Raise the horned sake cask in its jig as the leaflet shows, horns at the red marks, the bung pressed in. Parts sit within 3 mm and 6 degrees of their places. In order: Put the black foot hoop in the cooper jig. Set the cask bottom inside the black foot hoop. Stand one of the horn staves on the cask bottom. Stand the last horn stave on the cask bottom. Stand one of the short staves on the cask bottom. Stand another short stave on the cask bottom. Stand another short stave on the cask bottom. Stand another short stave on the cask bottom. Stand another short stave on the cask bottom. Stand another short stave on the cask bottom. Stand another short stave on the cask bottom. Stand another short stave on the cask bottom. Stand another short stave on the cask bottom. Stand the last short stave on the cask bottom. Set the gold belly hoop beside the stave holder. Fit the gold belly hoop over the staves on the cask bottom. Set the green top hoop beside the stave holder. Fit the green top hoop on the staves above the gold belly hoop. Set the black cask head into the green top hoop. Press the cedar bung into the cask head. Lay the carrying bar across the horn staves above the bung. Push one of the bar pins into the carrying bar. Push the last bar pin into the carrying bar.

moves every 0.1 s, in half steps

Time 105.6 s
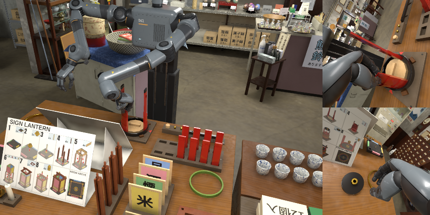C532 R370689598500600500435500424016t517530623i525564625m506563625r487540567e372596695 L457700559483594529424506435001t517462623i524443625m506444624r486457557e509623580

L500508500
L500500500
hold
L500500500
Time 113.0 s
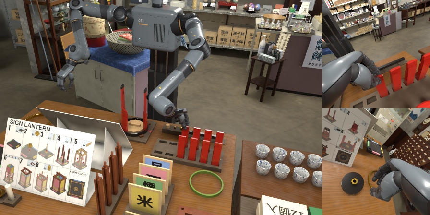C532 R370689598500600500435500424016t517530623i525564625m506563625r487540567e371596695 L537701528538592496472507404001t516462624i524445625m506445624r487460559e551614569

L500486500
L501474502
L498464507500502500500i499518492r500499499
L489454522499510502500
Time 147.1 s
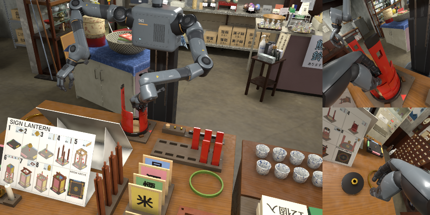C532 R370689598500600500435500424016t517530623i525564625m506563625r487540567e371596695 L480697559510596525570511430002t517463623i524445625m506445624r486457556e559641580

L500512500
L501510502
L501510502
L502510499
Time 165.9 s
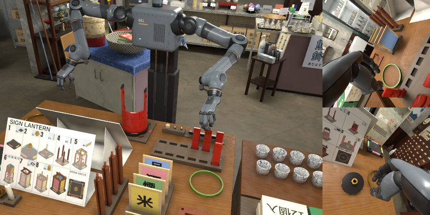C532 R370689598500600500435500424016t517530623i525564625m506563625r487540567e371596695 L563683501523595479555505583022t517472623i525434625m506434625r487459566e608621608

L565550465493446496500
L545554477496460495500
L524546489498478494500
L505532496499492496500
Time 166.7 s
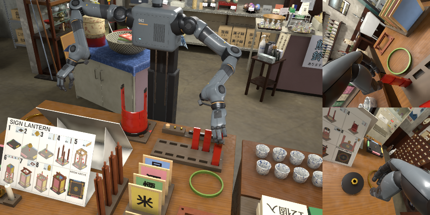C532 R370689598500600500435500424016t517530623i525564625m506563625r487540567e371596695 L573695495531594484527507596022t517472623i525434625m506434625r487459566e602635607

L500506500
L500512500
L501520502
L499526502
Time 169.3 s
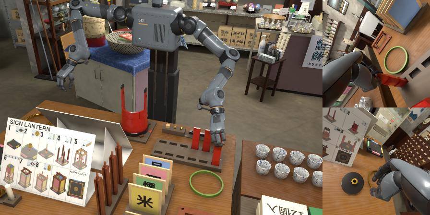C532 R370689598500600500435500424016t517530623i525564625m506563625r487540567e371596695 L573701496531594484527507596002t517464623i524446625m506446624r487459560e600638607

Lr500499497
hold
L500498500
L500492500r500499498
L500484500
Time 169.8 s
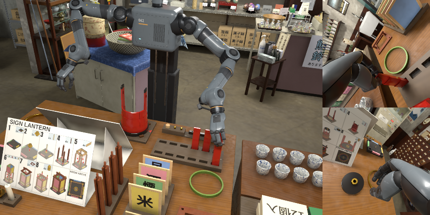C532 R370689598500600500435500424016t517530623i525564625m506563625r487540567e371596695 L573700496531594484527507596002t517464623i524446625m506446624r487458557e600638607

L496470501
L486458502500502500500
L460452507498504501500
L431450513498506501500
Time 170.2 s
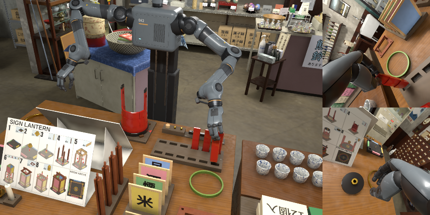C532 R370689598500600500435500424016t517530623i525564625m506563625r487540567e371596695 L567691497531594483529508595002t517464623i524446625m506446624r486457556e602635607

L405448522494510502500
L388448531488514503500
L385450542484518502500
L389450550480518503500
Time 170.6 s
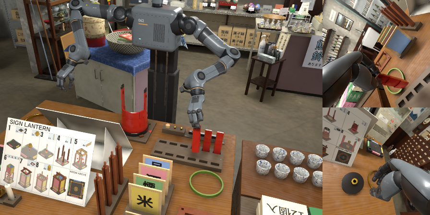C532 R370689598500600500435500424016t517530623i525564625m506563625r487540567e371596695 L543680504527592470540518590002t517464623i524446625m506446624r486457556e601637607

L391454557476520505500e496520514
L393458563474522503500e494524516
L395460569471524502500e491530519
L398462574471524502500e487534520
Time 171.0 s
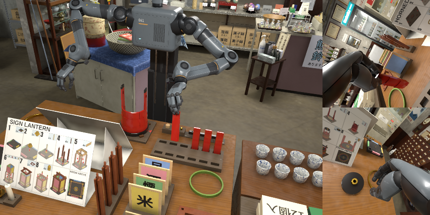C532 R370689598500600500435500424016t517530623i525564625m506563625r487540567e371596695 L520670517518584448553536577002t517464623i524446625m506446624r486457556e600643611

L402466579471522500500e484536519
L403468583471522500500e479536514
L406472588475522499500e474536511
L407474592479520498500e469536507
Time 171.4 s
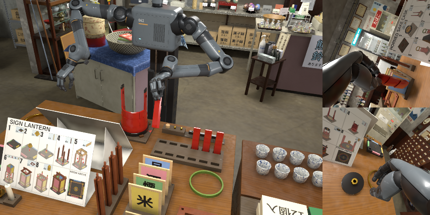C532 R370689598500600500435500424016t517530623i525564625m506563625r487540567e371596695 L499663536509571430564549559002t517464623i524446625m506446624r486457556e595650614

L410478596484518494500e462536498
L415482596490516493500e453538494
L418486602498512494500e440544494
L423490604509508495500e424548496
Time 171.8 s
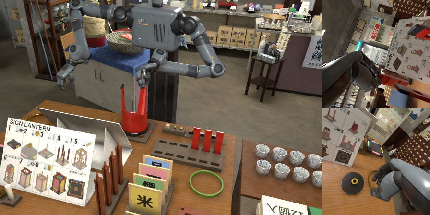C532 R370689598500600500435500424016t517530623i525564625m506563625r487540567e371596695 L481659557505567426572549549002t517464623i524446625m506446624r486457556e584659613

L431502609523502492500e405554503
L441514610535496490500e395554517
L462536602547494489500e405546533
L485558589556492486500
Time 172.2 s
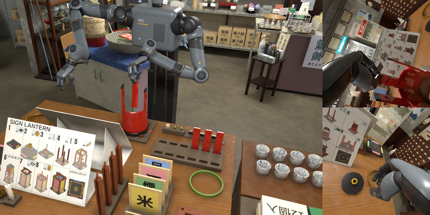C532 R370689598500600500435500424016t517530623i525564625m506563625r487540567e371596695 L470665581512584448573528562002t517464623i524446625m506446624r486457556e564670617

L519580561551494488500
L546594533539494491500
L558592507523496494500
L550578494510498497500
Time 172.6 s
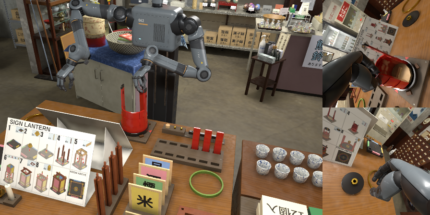C532 R370689598500600500435500424016t517530623i525564625m506563625r487540567e371596695 L480684587520593470572507569002t517464623i524446625m506446624r486457556e569672628

L529552494
L512530497
L500514500
hold
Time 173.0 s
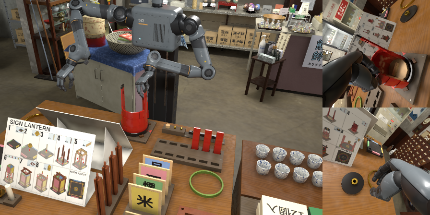C532 R370689598500600500435500424016t517530623i525564625m506563625r487540567e371596695 L482690587520593470571507570002t517464623i524446625m506446624r486457556e576670631

hold
L502498499
hold
L499500498
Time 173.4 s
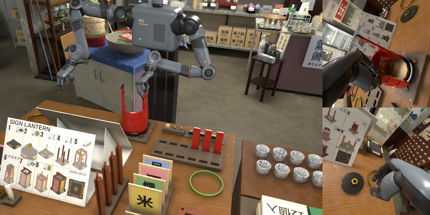C532 R370689598500600500435500424016t517530623i525564625m506563625r487540567e371596695 L482690587520594471571507570002t517464623i524446625m506446624r486457556e576670631

L498502499501502502500
L497504497
L498504494502502501500
L497504490502502501500
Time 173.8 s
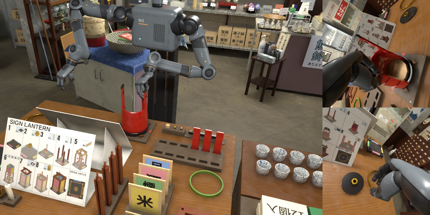C532 R370689598500600500435500424016t517530623i525564625m506563625r487540567e371596695 L481691586518594471572507569002t517464623i524446625m506446624r486457556e576670631

L495506491501502504500
L496506493501502504500e506494490
L496506493502502501500t505471487i499517493m500511494e506496490
L496504493502502501500
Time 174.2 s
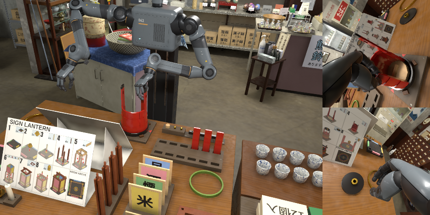C532 R370689598500600500435500424016t517530623i525564625m506563625r487540567e371596695 L480693584516595473573507568002t517464623i524446625m506446624r486457556e577669629

L498504492501502502500
L498504492
L498506492
L498506494
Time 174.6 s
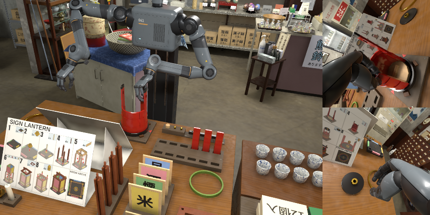C532 R370689598500600500435500424016t517530623i525564625m506563625r487540567e371596695 L480694582515595472574508567002t517464623i524446625m506446624r486457556e577669629

L501508498
L502510499
L500512500
L500512500
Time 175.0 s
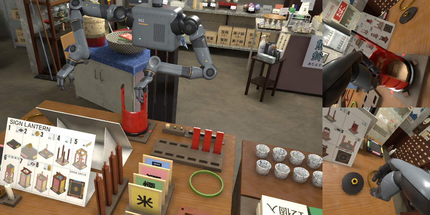C532 R370689598500600500435500424016t517530623i525564625m506563625r487540567e371596695 L480696582515595472574508567002t517464623i524446625m506446624r486457556e577669629

L500510500
L500510500
L500510500
L501510502
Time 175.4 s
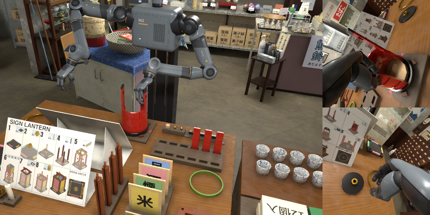C532 R370689598500600500435500424016t517530623i525564625m506563625r487540567e371596695 L480698582515595472574508567002t517464623i524446625m506446624r486457556e577669629

L501510502
L500510500
L500510500
L502508499
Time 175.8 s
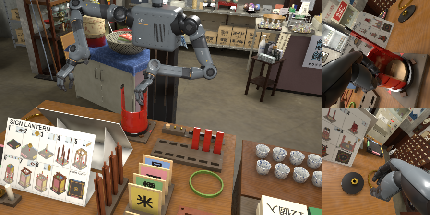C532 R370689598500600500435500424016t517530623i525564625m506563625r487540567e371596695 L480700582515595472574508567001t517464623i524446625m506446624r486457556e578669630

L500500500
hold
L500500500
hold
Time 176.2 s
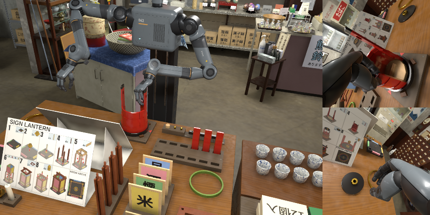C532 R370689598500600500435500424016t517530623i525564625m506563625r487540567e371596695 L480700582515595472574508567002t517464623i524446625m506446624r486457556e578669630

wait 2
Lt504476490i499514494m500509496
Lt501491497i500505498m500503498
Lt500501500i500499500m500499500
Lt500501500i500499500
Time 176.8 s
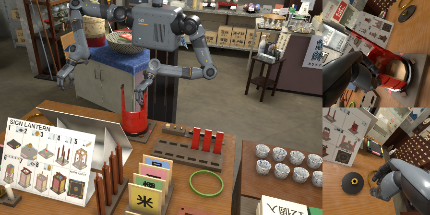C532 R370689598500600500435500424016t517530623i525564625m506563625r487540567e371596695 L480700582515595472574508567005t517466623i524445625m506445624r486457556e578669630

Lt500502500i500498500m500498500
Lt500502500i500498500m500498500
Lt500504500i501494500m500494500r500500501
Lt500505500i501492499m500494500r500501505
Lt500502500i501494499
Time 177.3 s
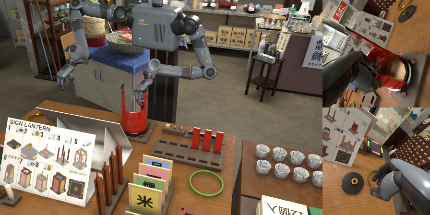C532 R370689598500600500435500424016t517530623i525564625m506563625r487540567e371596695 L480700582515595472574508567014t517470623i525440625m506439624r487458558e578669630

L502500499r500501505
Lt500498500r500501505
Lr500501505
Lt500499500
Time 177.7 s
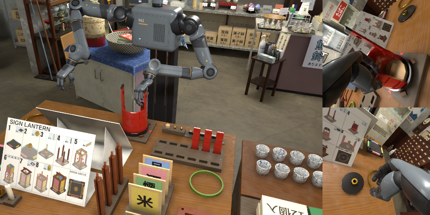C532 R370689598500600500435500424016t517530623i525564625m506563625r487540567e371596695 L480700582515595472574508567016t517470623i525436624m506437624r487459565e578669630

hold
Lr500500501
hold
L499490502
L495480505
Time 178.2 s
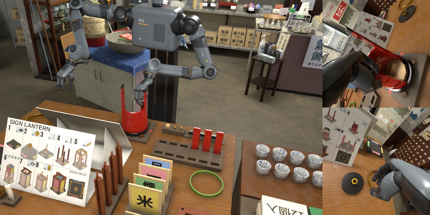C532 R370689598500600500435500424016t517530623i525564625m506563625r487540567e371596695 L480698582515595472574508567016t517469623i525436624m506437624r487460567e578669630

L492460508
L488442508
L480426489
L473414464502498499500
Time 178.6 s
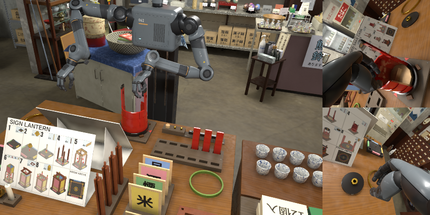C532 R370689599500600500435500424016t517530623i525564625m506563625r487540567e371596695 L477685581515595472574508567016t517469623i525436624m506437624r487460567e572671627

L471408440506496500500
L474408422511494501500e420496429
L492416411515492502500
L514428403516488504500
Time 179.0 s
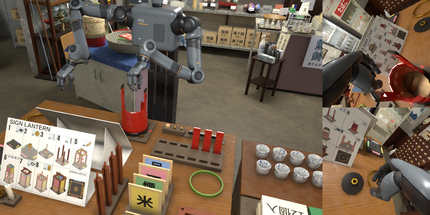C532 R370689598500600500435500424016t517530623i525564625m506563625r487540567e371596695 L473666564515597482570502572016t517469623i525436624m506437624r487460567e556670613

L545456402514490504500
L572484407512494507500
L591508418508496508500
L602524428507498510500
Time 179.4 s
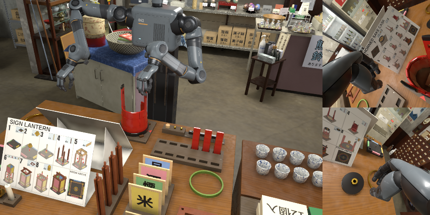C532 R370689598500600500435500424016t517530623i525564625m506563625r487540567e371596695 L489664546511599492567499575016t517469623i525436624m506437624r487460567e557668609

L608536434507500510500
L610542440505500511500
L609544445505498509500
L608544447504498507500
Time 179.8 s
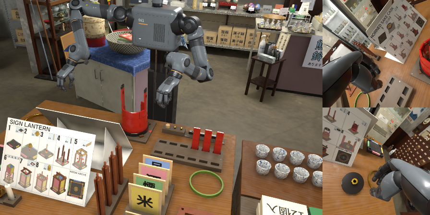C532 R370689598500600500435500424016t517530623i525564625m506563625r487540567e371596695 L512673533503600497567500575016t517469623i525436624m506437624r487460567e570668616

L604544450504498505500
L597542454504498505500
L575532465503498503500
L548520478
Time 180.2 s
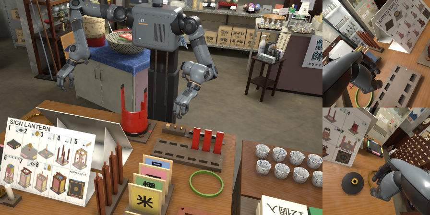C532 R370689598500600500435500424016t517530623i525564625m506563625r487540567e371596695 L531681524500600500566500575016t517469623i525436624m506437624r487460567e576666619

L522510490
L506502498
hold
hold
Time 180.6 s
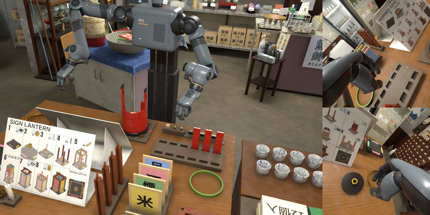C532 R370689598500600500435500424016t517530623i525564625m506563625r487540567e371596695 L532682523500600499566500575016t517469623i525436624m506437624r487460567e577666619

L500500500
B493500497
B480500492
B465500486
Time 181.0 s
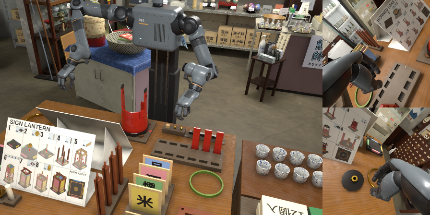C532 R370690604500600501433501425016t517530623i525564625m506563625r487540567e373596700 L531683526500600500567500574016t517469623i525436624m506437624r487460567e578666621

B453501481
B445501478
B443501477
B446501479
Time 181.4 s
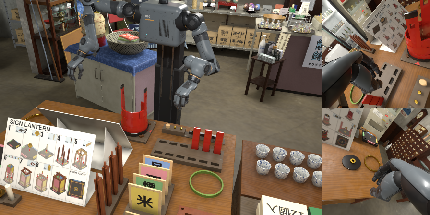C532 R375689637500600500429500430016t517530623i525564625m506563625r487540567e383596729 L531681549500600499572501570016t517469623i525436624m506437624r487460567e583666637

B453501481
B464501486
B478500493
hold
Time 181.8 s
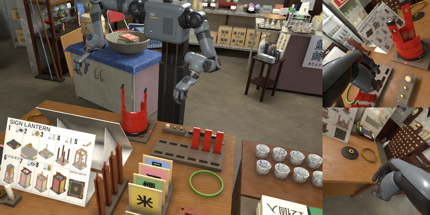C532 R379688654500600499426499433016t517530623i525564625m506563625r487540567e392596749 L531681560500600499574501567016t517469623i525436624m506437624r487460567e587666648

hold
hold
hold
hold
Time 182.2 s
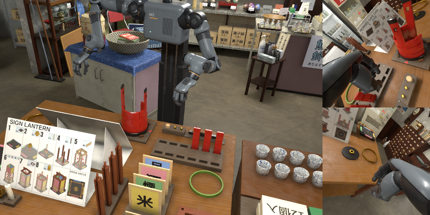C532 R379689652500600500426500432016t517530623i525564625m506563625r487540567e391596748 L531682558500600500574500567016t517469623i525436624m506437624r487460567e587666649

L502496506500500500500
hold
hold
hold
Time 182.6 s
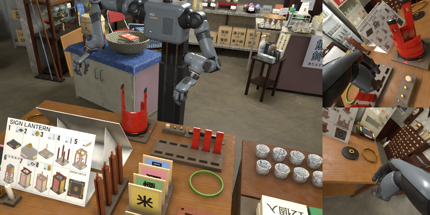C532 R379689652500600500426500432016t517530623i525564625m506563625r487540567e392596749 L531682559500600500574500567016t517469623i525436624m506437624r487460567e587666648

hold
L511500485502494504500t500503500i500498500m500496500
L524502464504486509500
L544508432510474520500m500497500
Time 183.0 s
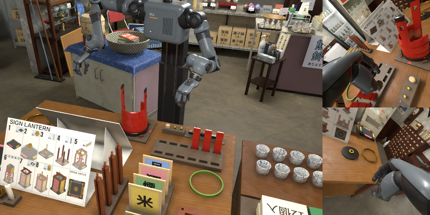C532 R379689653500600500426500433016t517530623i525564625m506563625r487540567e392596749 L534682554495600502569502572021t517472623i525435624m506434624r487460567e586665647

L559514407514460529500
L571520393514450533500
L571524393512446534500
L559534413510454529500
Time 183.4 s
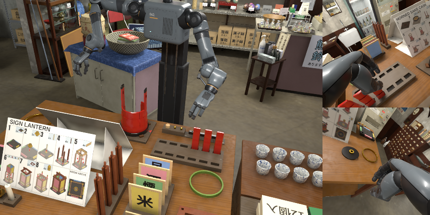C532 R379689652500600500426500433016t517530623i525564625m506563625r487540567e392596749 L548687531469595507538506592022t516472623i525434624m506434624r487460567e581662638

L542542439504468520500
L523540467499482509500
L508530488
L502516499
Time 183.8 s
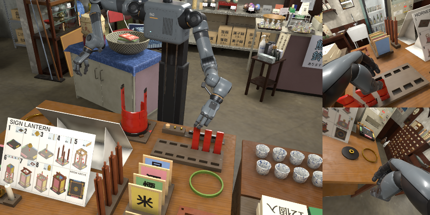C532 R379689653500600500426500433016t517530623i525564625m506563625r487540567e392596749 L552695525462592504528507596022t516472623i525434624m506434624r487460567e579661635

hold
hold
hold
L500506500
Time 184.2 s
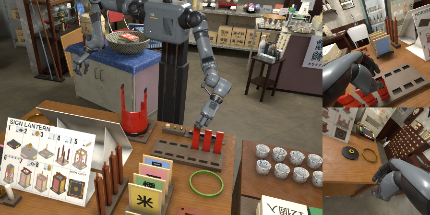C532 R379689653500600500426500433016t517530623i525564625m506563625r487540567e392596749 L552695525462593504528507596022t516472623i525434624m506434624r487460567e579661635

L500512500
L501522502
L503528501
L502524499
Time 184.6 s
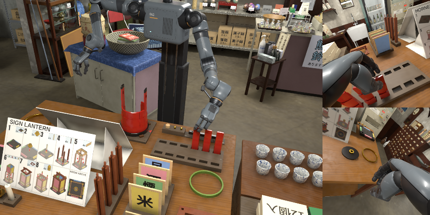C532 R379689653500600500426500433016t517530623i525564625m506563625r487540567e392596749 L552700525462593504528507596022t516472623i525434624m506434624r487460567e578661635

L500514500
L500506500
L500502500
hold
Lt500497500i500502500m500502500
Lt500495500i500504500m500505500
